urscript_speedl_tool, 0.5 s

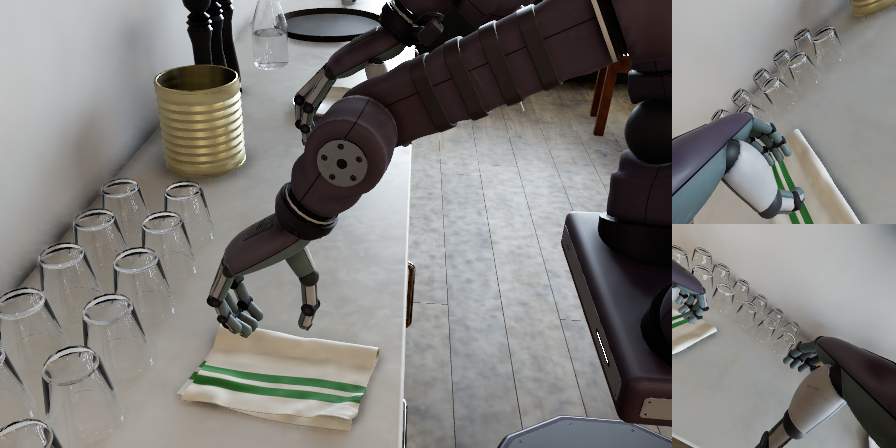R 28 366 840, 0 100 0, -99 0 11, 114, tips 15 -24 137, 21 109 141, 4 109 141, -13 110 136, -28 111 118. L -67 487 600, 9 100 -2, 96 -9 -26, 46, tips 15 -12 139, 21 -72 141, 4 -73 140, -13 -73 136, -28 -76 121. Camera 554, 0 52 86, 100 0 0

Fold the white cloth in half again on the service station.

speedl(in_tool([0.000, 0.000, 0.000, 0.00, 0.00, 0.00]), a=5) # right
rq_move(0) # right
set_thumb([0.000, 0.000, 0.000]) # right
set_index([0.000, 0.000, 0.000]) # right
set_middle([0.000, 0.000, 0.000]) # right
set_ring([0.000, 0.000, 0.000]) # right
set_little([0.000, 0.000, 0.000]) # right
speedl(in_tool([-0.035, -0.001, 0.075, 0.14, 0.01, 0.00]), a=5) # left
rq_move(153) # left
set_thumb([0.000, 0.000, 0.000]) # left
set_index([0.000, 0.000, 0.000]) # left
set_middle([0.000, 0.000, 0.000]) # left
set_ring([0.000, 0.000, 0.000]) # left
set_little([0.000, 0.000, 0.000]) # left
